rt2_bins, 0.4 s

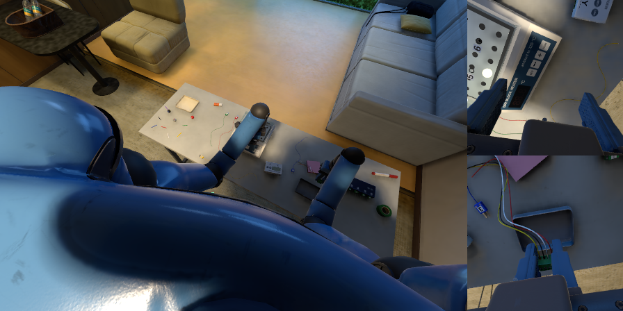R 453 -309 129, -12 2 -99, -16 -99 0, 19. L 520 74 176, 0 0 -100, -99 -14 0, 94. Base. Camera 87 21 894, 39 15 -91, 36 -93 0

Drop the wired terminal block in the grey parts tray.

0 118 130 113 128 128 128 255 128 128 128 128 128 128 0 128 128 128
